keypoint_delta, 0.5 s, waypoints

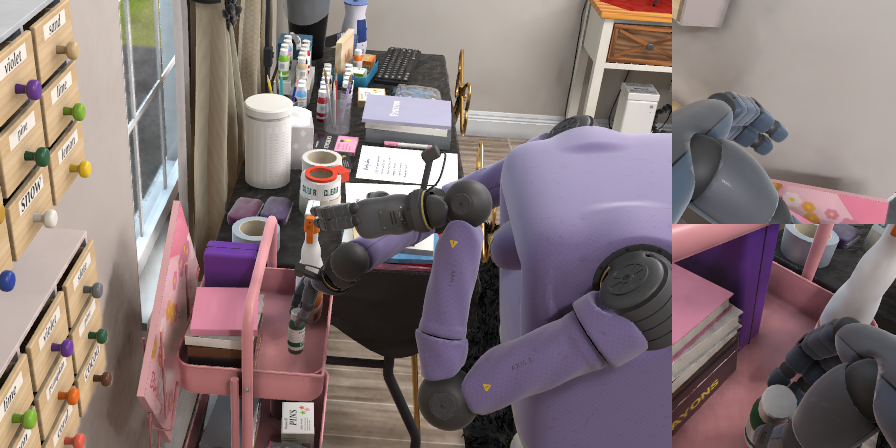R -22 1020 1419, -36 91 -18, -11 15 98, 26, tips 17 19 105, 26 60 106, 7 60 106. L 49 660 1212, -50 39 78, 82 -8 56, 83, tips 17 11 104, 26 -92 107, 7 -92 107. Camera 1817, 2 50 87, 100 -5 0

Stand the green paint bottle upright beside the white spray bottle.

R509519525499502516502497487t501510498i500492498m500496499 L500500500
